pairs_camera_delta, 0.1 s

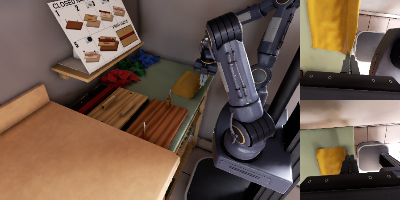R 399 -239 1247, -4 78 62, 89 30 -33, 2. L 277 -93 1055, -2 76 65, 89 30 -33, 2. Base. Camera 680, 1 -79 -61

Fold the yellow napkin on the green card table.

R: position x=-31 y=-36 z=-9 rotation rx=+2.0 ry=-2.2 rz=+3.0 grip=-1 | L: position x=-30 y=-37 z=-9 rotation rx=+1.8 ry=-2.1 rz=+2.9 grip=-1 | base forward=+0 left=+0 turn_left=+0.0
